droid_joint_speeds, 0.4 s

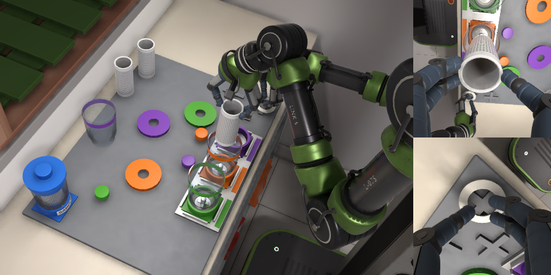R joints 5 -20 101 -31 -53 -128, 368 -295 851, 0 -1 -100, -71 70 0, 16, tips 0 -17 146, 12 16 147, -12 16 146. L joints -42 -1 127 -26 -94 -147, 401 -2 1102, 0 0 -100, 100 0 0, 44, tips 0 30 145, 12 -30 146, -12 -31 146. Torso joints 787. Base. Camera 233 692 1918, 18 -57 -80, -91 -41 9

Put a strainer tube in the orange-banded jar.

[0.02, 0.01, -0.07, 0.00, 0.07, 0.03, 0.43, 0.000, -0.059, 0.000, 0.000, 0.060, 0.000, 0.000, 0.060, 0.001, 0.02, -0.14, -0.21, 0.02, 0.31, 0.14, 0.77, 0.000, 0.000, 0.000, 0.000, 0.000, 0.000, 0.000, 0.000, 0.000, 0.000, 0.000, 0.000, 0.000]
